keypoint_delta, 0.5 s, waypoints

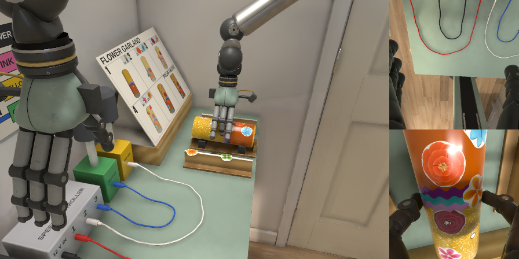R 100 484 805, -4 98 -19, -24 -19 -95, 69, tips 0 -47 145, 23 87 141, 0 40 142, -23 89 140. L -157 249 295, 0 100 0, 25 0 97, 126, tips 0 76 145, 23 -74 147, 0 -74 147, -23 -74 147. Base. Camera 556, 0 52 85, 100 0 0

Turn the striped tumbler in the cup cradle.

R511518547472488391485440441t500513499i500500500m500484497r500501500 L500500500499501499499501499 B500501500
